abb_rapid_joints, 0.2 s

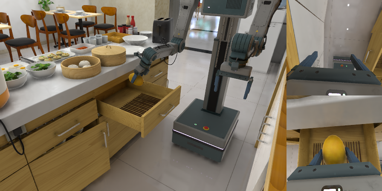R joints 15 4 81 -24 -91 86, 576 -369 730, 8 -46 -88, -100 -5 -6, 71. L joints 44 0 63 0 -107 0, 724 240 882, 0 0 -100, 0 -100 0, 110. Torso joints 786. Camera 1570 365 1283, -73 -49 -48, -57 83 1
T_ROB_R: MoveAbsJ [15.2,3.9,81.1,-23.8,-90.7,85.8], vmax, fine, tool0;
T_ROB_R: g_MoveTo 70.6;
T_ROB_L: MoveAbsJ [44.3,0.0,62.9,-0.1,-107.1,0.0], vmax, fine, tool0;
T_ROB_L: g_MoveTo 110.0;
Set_torso [785.5];

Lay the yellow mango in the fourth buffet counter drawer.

T_ROB_R: MoveAbsJ [15.1,6.1,70.9,-23.8,-80.4,89.3], vmax, fine, tool0;
T_ROB_R: g_MoveTo 68.4;
